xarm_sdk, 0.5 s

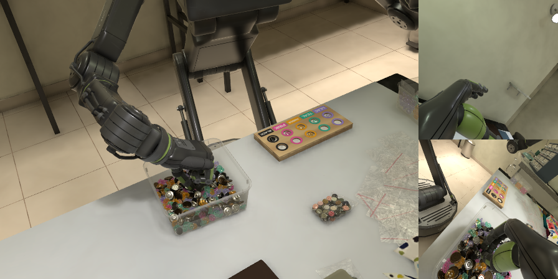R 485 -240 27, 0 0 -100, -22 98 0, 0, tips 15 41 124, 24 56 126, 6 53 124, -10 40 63, -21 39 57. L 544 132 390, 38 -92 -12, -91 -35 -22, 96, tips 15 12 123, 21 -106 124, 4 -106 125, -13 -107 122, -28 -104 102. Camera 1066 -311 602, -77 15 -62, 26 96 -9
right.set_servo_cartesian([485.4, -239.8, 26.8, 179.9, -0.1, -167.3])
right.set_gripper_position(0)
right.move_thumb(14.5, 40.7, 123.7)
right.move_index(23.9, 56.4, 125.8)
right.move_middle(6.3, 52.9, 124.3)
right.move_ring(-9.5, 39.9, 63.1)
right.move_little(-20.8, 39.3, 56.5)
left.set_servo_cartesian([544.2, 131.6, 389.5, -117.7, -75.6, -130.7])
left.set_gripper_position(850)
left.move_thumb(15.0, 12.0, 123.1)
left.move_index(21.1, -105.6, 124.2)
left.move_middle(4.0, -106.2, 125.3)
left.move_ring(-12.6, -106.9, 121.5)
left.move_little(-28.1, -104.4, 102.2)

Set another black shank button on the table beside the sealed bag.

right.set_servo_cartesian([484.9, -239.5, 60.5, 180.2, -0.1, -167.3])
right.set_gripper_position(4)
right.move_thumb(15.5, 43.5, 123.2)
right.move_index(23.0, 51.9, 124.6)
right.move_middle(6.3, 51.9, 124.2)
right.move_ring(-10.0, 40.4, 60.0)
right.move_little(-20.8, 40.3, 54.2)
left.set_servo_cartesian([544.2, 131.5, 389.6, -117.5, -75.6, -130.8])
